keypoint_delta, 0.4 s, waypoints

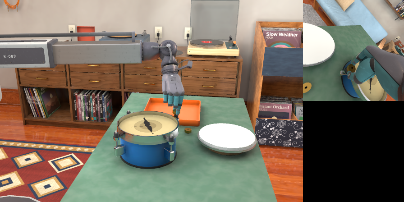R 94 450 1112, -1 100 0, 16 1 -99, 6, tips 15 28 122, 15 64 122, 6 34 83, -8 30 75, -17 31 66. Base. Camera 592, 0 35 94, 100 0 0

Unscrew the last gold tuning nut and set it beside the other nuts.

R501500500488500487510500512t501517495i502484496m500498494r500498494l501499493 B500500500
